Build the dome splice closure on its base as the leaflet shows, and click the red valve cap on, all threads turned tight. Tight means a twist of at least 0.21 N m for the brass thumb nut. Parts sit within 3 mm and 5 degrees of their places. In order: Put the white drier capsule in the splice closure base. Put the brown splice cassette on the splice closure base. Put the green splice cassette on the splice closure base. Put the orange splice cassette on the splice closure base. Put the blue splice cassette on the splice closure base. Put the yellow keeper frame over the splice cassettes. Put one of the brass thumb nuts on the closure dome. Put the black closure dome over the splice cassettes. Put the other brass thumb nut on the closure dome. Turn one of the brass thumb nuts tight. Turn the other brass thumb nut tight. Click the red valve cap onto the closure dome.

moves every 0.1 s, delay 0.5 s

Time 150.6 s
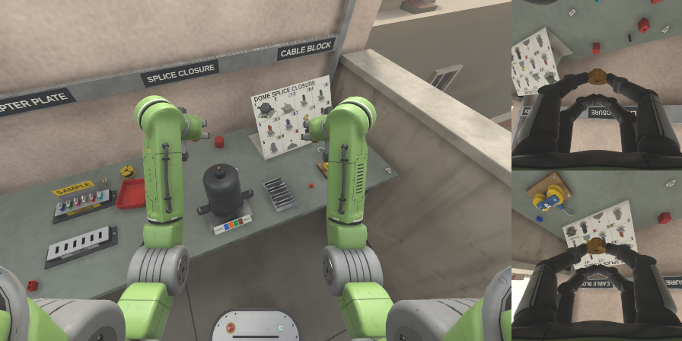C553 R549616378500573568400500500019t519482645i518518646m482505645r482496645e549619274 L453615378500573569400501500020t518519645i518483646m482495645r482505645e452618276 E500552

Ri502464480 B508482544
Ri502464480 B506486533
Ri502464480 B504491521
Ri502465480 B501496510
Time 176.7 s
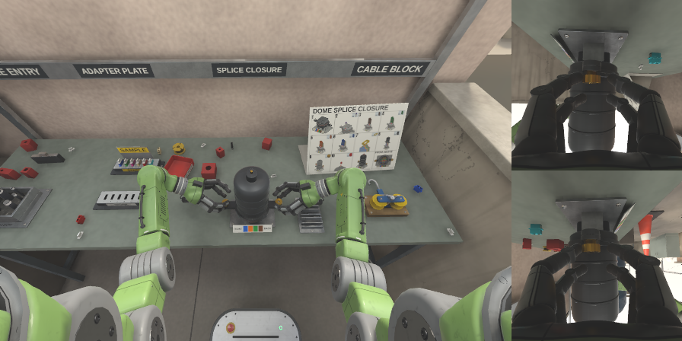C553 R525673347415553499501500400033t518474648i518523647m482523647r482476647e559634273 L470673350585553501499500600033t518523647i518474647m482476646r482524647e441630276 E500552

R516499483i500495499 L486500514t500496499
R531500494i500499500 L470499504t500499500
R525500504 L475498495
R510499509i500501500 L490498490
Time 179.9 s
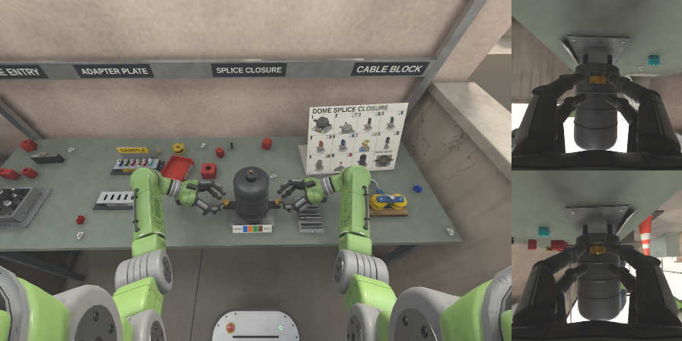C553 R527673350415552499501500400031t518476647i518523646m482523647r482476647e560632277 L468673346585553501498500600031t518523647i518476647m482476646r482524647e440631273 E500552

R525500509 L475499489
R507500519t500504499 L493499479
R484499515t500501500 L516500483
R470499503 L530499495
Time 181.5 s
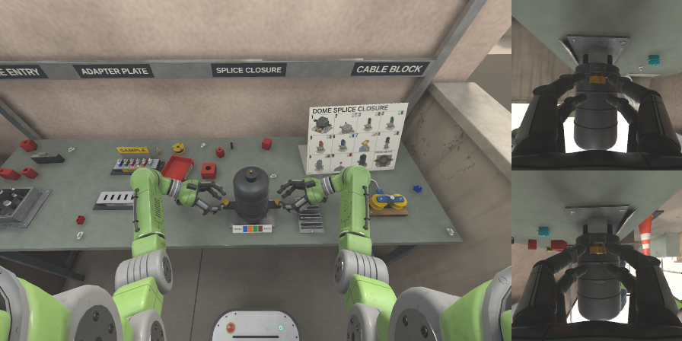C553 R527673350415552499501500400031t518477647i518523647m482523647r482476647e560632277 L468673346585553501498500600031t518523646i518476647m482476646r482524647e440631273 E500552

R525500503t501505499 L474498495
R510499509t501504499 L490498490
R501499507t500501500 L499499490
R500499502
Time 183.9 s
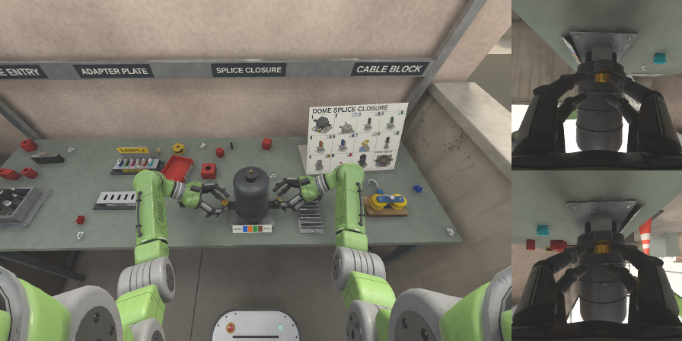C553 R521673351415552498502499400037t518477646i518530648m482523647r482476647e558633277 L473672346585553502498500600035t519528647i518477647m482476646r482524647e443632271 E500552

R495499508500492492500t500501500 L506501489500493508500
R490499503501490489500 L511499494499490510500
R488498500502490489500 L513498498499489510500
R488497498502490490500 L512497500499490510500
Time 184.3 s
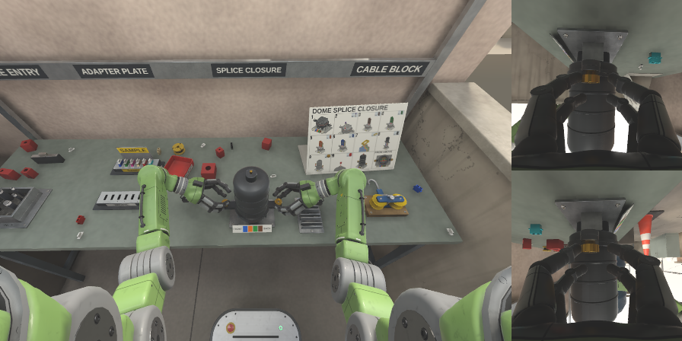C553 R524673346415553499501500400035t518473647i518523647m482523647r482476647e558634272 L470673350585553501499501600035t518523646i518473648m482476646r482524647e440630277 E500552

R489497498502491492500 L510498501499491508500
R492498498501493493500 L508498501499493507500
R496500498501496496500 L504499500499496504500
hold
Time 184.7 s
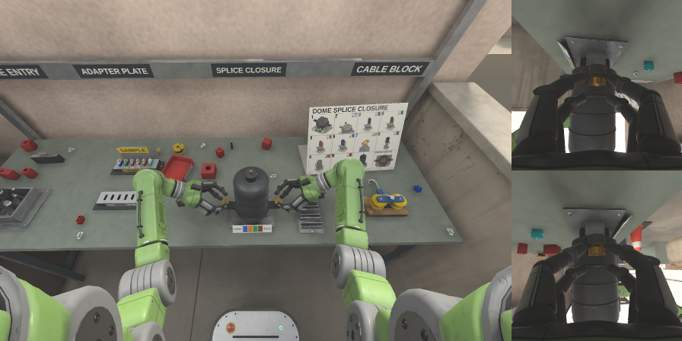C553 R524673349421561491511500401030t518477646i518523647m482523647r482476647e558631279 L470674347579561509489501599031t518523646i518477647m482476646r482524647e443632268 E500552

R500499499500500500500
hold
hold
R500500499t500502500i500497500m500497500r500503500 L501500499t500498500i500503500m500502500r500497500
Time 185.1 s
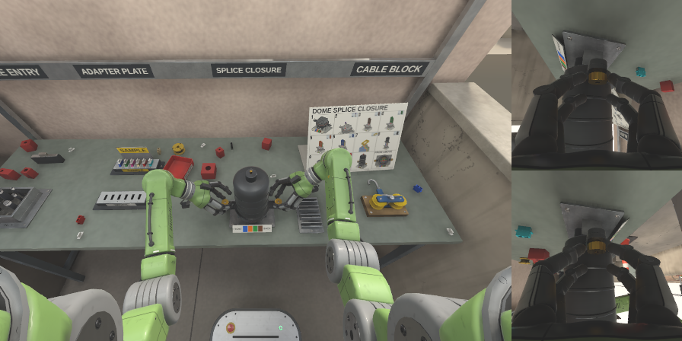C553 R520673348431570483524500403031t518477646i518523647m482523647r482476647e555629282 L474673348568571517476500597030t518523646i518477647m482476646r482524647e447634262 E500552

R500501498t500504500i500495500m500495500r500505500 L501501500t500496500i500505500m500505500r500495500
Rt500504500i500495500m500495500r500505500 Lt500496500i500505500
Rt500504500i500499500m500495500r500505500 L500500499t500498500i500505500m500505500r500495500
R500500499500500499500t500499500m500495500r500505500 L500500499500500501500t500501500i500501500m500505500r500495500
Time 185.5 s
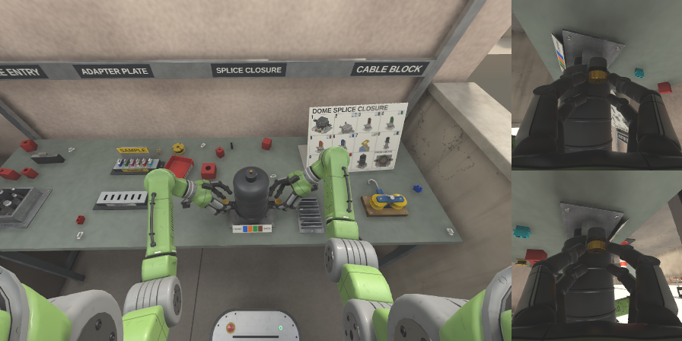C553 R520673348432571482525500403031t518477646i518523647m482523647r482476647e555629282 L474673348567572518474500597030t518523646i518477647m482476646r482524647e447634262 E500552

R499500499501500498500m500495500r500505500 L501500499499500502500m500505500r500495500
R499499499501500497500m500495500r500505500 L501499499499500502500i500500499m500505500r500495500
Rm500495500r500505500 L501499499500500502500m500505500r500495500
R499499499501500498500m500495500r500505500 L500499499500500503500m500505500r500495500
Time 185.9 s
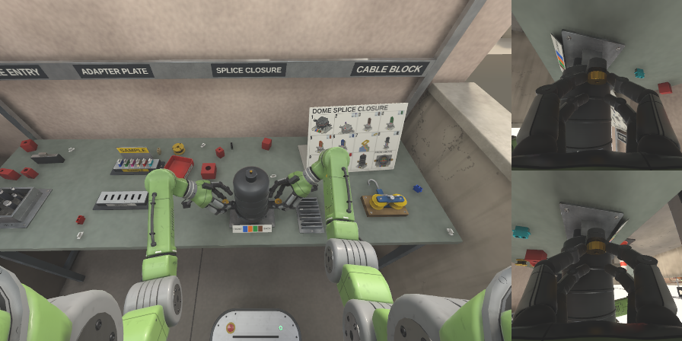C553 R520673348432571482525500403025t518479647i518521647m482519647r482481647e555629282 L475673349567572518474500597025t518521647i518479647m482481646r482519647e447634262 E500552

R499499499501500498500m500495500r500506500 Lm500505500r500495500
R500499499501500498500m500495500r500506500 L501499499499500502500m500505500r500495500
R500499499500500498500m500495500r500506500 L501500499499500502500m500505500r500495500
R500499499500500498500t500505499i500492498m500493497r500507497 Lm500505500r500495500
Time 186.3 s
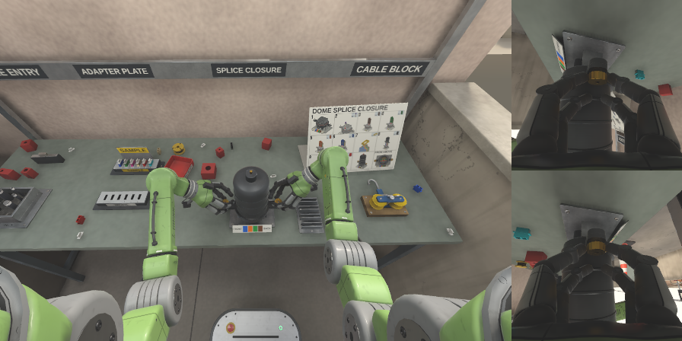C553 R520674348434574483525500403027t518478647i518521647m482513647r482486647e554629282 L475674349566573517474501597027t518522647i518479647m482486646r482514647e448633262 E500552

R500499499500501499500t500516495i500477491m500480489r500520489 L500499499500501501500t500490497i500513496m500512494r500488494
R500499499500507500500t500525489i500465482m500469479r500531479 L500499499500507500500t500481492i500527488m500524485r500476485
R500499500500514500500t500526488i500463480m500467477r500533477 L500499499500513500500t500474488i500536481m500533476r500467476
R500499500500517500500i500463480r500533477 L500499499500516500500
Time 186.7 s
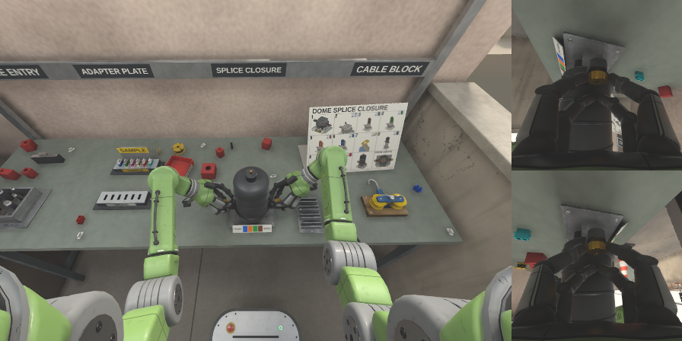C553 R520674348436575484525500403027t518478647i518521647m482508647r482493647e554629281 L475674349563576516474501597027t518522647i518479647m482492647r482508647e448633262 E500552

R501499500500518500500 L500499499501517500500i500535481m500532478r500468478
R501499500501519500500 L499499499501517500500t500476489
R500499500501519500500t501525488 L500499498500517500500
R500499500500518500500 L500499498500517500500
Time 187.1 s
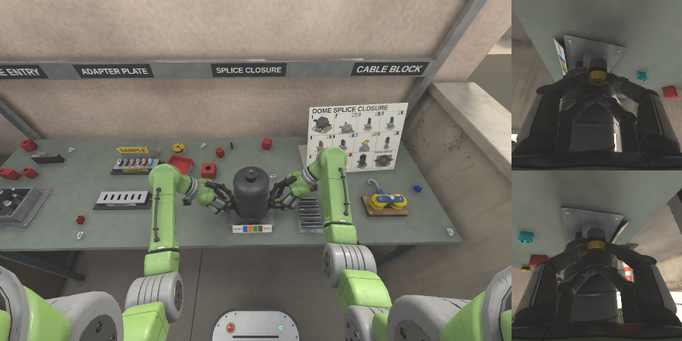C553 R519674348436576488518499402021t518481646i518518646m482505645r482495646e553630280 L475674348563576512481501598022t518520646i518481646m482495645r482505646e448633264 E500552

R500499500500518500500 L500499499500517500500
R500499500500519500500 L500499499500517500500
R500499500500519500500 L500499498500517500500
R500499500500519500500 L500499498500517500500i500536480
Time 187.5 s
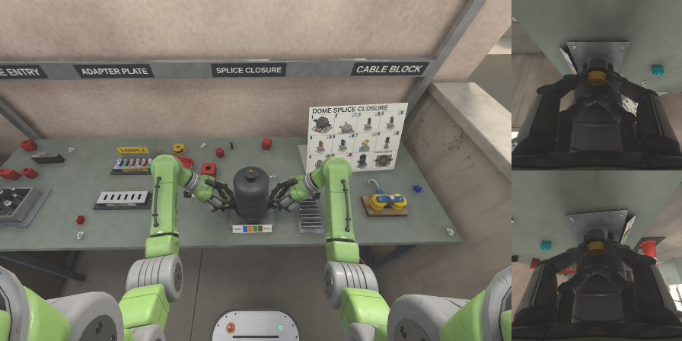C553 R520674349436576505492500400020t517481646i518518646m482505645r482496645e553634271 L475674348565576497505500600020t519518645i518482646m482495645r482505645e447630272 E500552

R500499500501518500500 L500499498500516501500
R498498501501511501500 L499499498500510501500
hold
hold
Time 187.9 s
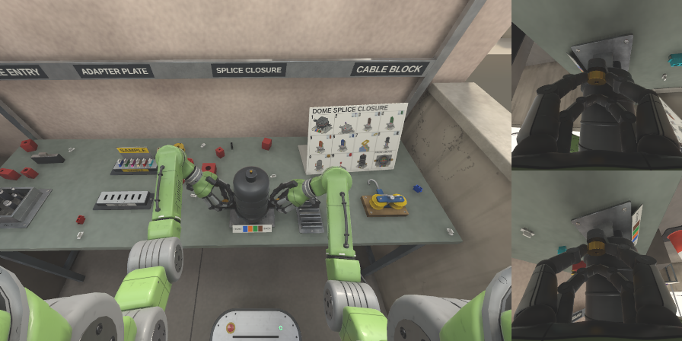C553 R520674350439577521466499406021t517481646i518518646m482505645r482496645e552637261 L475674347562576481529500596021t520518645i518481646m482495645r482505645e446625281 E500552

R498499501504501505500t500518492i500472488m500474485r500526485 L499499499498501494500t499483493i501529486m500525485r500475485
R498499500507501510500t500506498i500490497m500491496r500509496 L497499500495501489500t500494498i500511497m500509496r500491496
R499499500507500512500t500499500i500500501m500501500r500499500 L497499500494501488500t500501500i500499500m500499500r500501500
R499499500507500511500t500499500i500501500m500501500 L497500500494501489500t500501500m500499500r500501500
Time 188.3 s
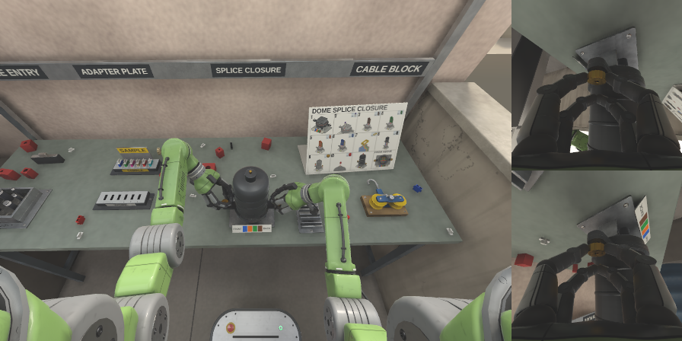C553 R520674350445577533449499414019t518483646i518518646m482505645r482496645e551639253 L474674347557577471545500589021t520518645i518481646m482495645r482505645e446621288 E500552

R499500500506500510500t500499500i500501500m500501500r500499500 L498500500495500491500t499502500i500498499m500499499r500501499
R500501499506500509500t500498499i500500499m500502499r500498499 L498500500496500494500t500502500m500499500r500501500
R501500498504500506500t500494500i500504500m500507500r500493500 L499500499498500497500t499506500i500495500m500493500r500507500
R501500498502499503500t500492500i500507500m500514500r500486500 L500499498500499499500t499507501i500495500m500487501r500513501
